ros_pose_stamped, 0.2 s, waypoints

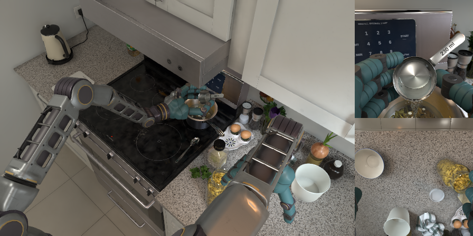R 691 -301 373, 0 0 -100, 0 100 0, 202, tips 0 -119 232, 37 116 235, 0 116 235, -37 116 235. L 1071 245 168, 95 -26 -15, -27 -96 1, 69, tips 0 51 231, 37 -31 235, 0 -46 234, -37 -35 234. Camera 162 -433 1359, 46 44 -77, 68 -73 -1
right_pose: {position: {x: 0.6906, y: -0.3007, z: 0.3727}, orientation: {x: 0.000, y: -1.000, z: 0.000, w: 0.001}}
right_gripper: {position: 0.2017}
right_thumb: {thumb_x: 0.0000, thumb_y: -0.1190, thumb_z: 0.2321}
right_index: {index_x: 0.0368, index_y: 0.1163, index_z: 0.2347}
right_middle: {middle_x: 0.0000, middle_y: 0.1163, middle_z: 0.2347}
right_ring: {ring_x: -0.0368, ring_y: 0.1163, ring_z: 0.2347}
left_pose: {position: {x: 1.0707, y: 0.2449, z: 0.1678}, orientation: {x: 0.751, y: -0.100, z: 0.646, w: 0.090}}
left_gripper: {position: 0.0695}
left_thumb: {thumb_x: 0.0000, thumb_y: 0.0515, thumb_z: 0.2312}
left_index: {index_x: 0.0368, index_y: -0.0315, index_z: 0.2346}
left_middle: {middle_x: 0.0000, middle_y: -0.0463, middle_z: 0.2341}
left_ring: {ring_x: -0.0368, ring_y: -0.0354, ring_z: 0.2339}

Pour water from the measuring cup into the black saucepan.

right_pose: {position: {x: 0.6904, y: -0.3007, z: 0.3728}, orientation: {x: 0.000, y: -1.000, z: 0.000, w: 0.000}}
left_pose: {position: {x: 1.0708, y: 0.2447, z: 0.1685}, orientation: {x: 0.751, y: -0.100, z: 0.646, w: 0.090}}
left_gripper: {position: 0.0548}
left_thumb: {thumb_x: 0.0000, thumb_y: 0.0273, thumb_z: 0.2256}
left_index: {index_x: 0.0369, index_y: -0.0173, index_z: 0.2301}
left_middle: {middle_x: 0.0000, middle_y: -0.0324, middle_z: 0.2312}
left_ring: {ring_x: -0.0369, ring_y: -0.0250, ring_z: 0.2309}
